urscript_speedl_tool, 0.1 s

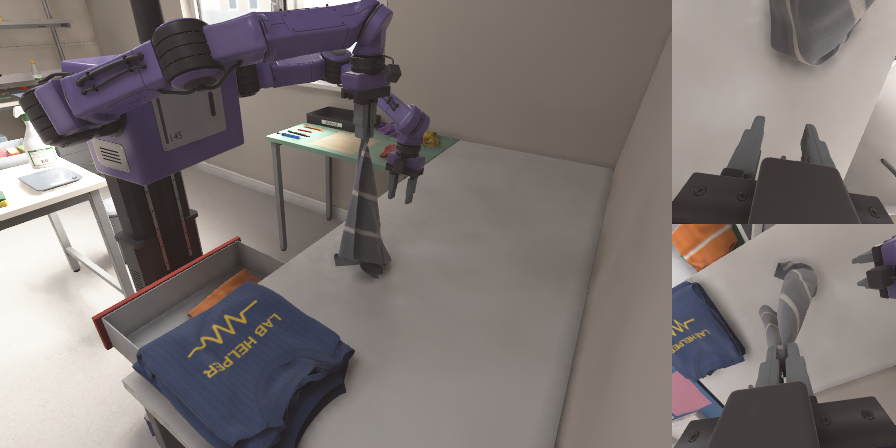R 62 238 806, 0 100 0, 78 0 63, 10. L 186 475 970, -7 99 -9, -81 0 58, 44. Base. Camera 1416, 0 50 86, 100 0 0

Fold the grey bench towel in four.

speedl(in_tool([-0.008, 0.024, 0.002, 0.04, 0.01, -0.51]), a=5) # right
rq_move(248) # right
speedl(in_tool([-0.005, -0.021, 0.015, 0.00, -0.25, -0.01]), a=5) # left
rq_move(144) # left
set_base([0.000, 0.000, 0.00])
